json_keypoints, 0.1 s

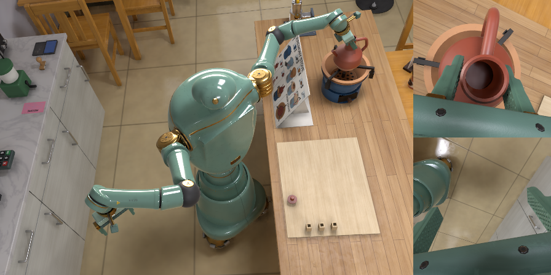R 195 -579 432, 0 0 -100, 0 -100 0, 110. L 133 760 344, 22 46 -86, 90 -44 -1, 47. Base. Camera 935 -538 1821, -49 26 -84, 62 78 -12
{"right": {"points": [195.5, -579.2, 551.9, 195.0, -514.3, 431.8, 195.1, -644.3, 432.0]}, "left": {"points": [106.3, 705.0, 447.0, 162.7, 745.4, 343.5, 102.4, 774.8, 343.9]}, "base": [0.0, 0.0, 0.000]}

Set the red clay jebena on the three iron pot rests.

{"right": {"points": [195.5, -579.1, 552.0, 195.0, -514.3, 431.9, 195.1, -644.3, 432.1]}, "left": {"points": [105.9, 705.3, 449.9, 157.5, 747.6, 346.2, 106.2, 772.5, 346.5]}, "base": [0.0, -0.1, 0.000]}
